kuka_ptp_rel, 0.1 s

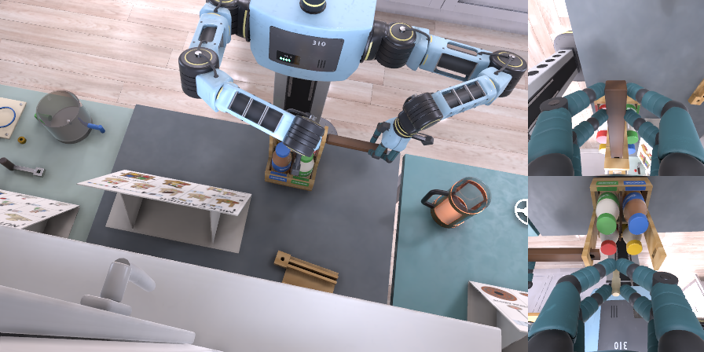R joints 109 3 -88 68 -46 109 -15, 368 47 319, -47 0 -88, 0 -100 0, 0, tips 19 -6 130, 19 7 130, -19 12 131, -19 -12 131. L joints 94 88 -75 137 -68 95 51, 314 256 233, -2 -20 -98, 100 -3 -1, 18, tips 18 17 130, 19 -17 130, -19 -16 130, -19 17 130. Torso joints 677. Base. Camera 881 44 1286, -37 -7 -93, -21 98 1

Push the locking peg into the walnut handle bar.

L: PTP_REL {A1 0.08, A2 -0.30, A3 0.11, A4 -0.05, A5 0.12, A6 0.08, A7 0.30}
L: GRIP(2.5)
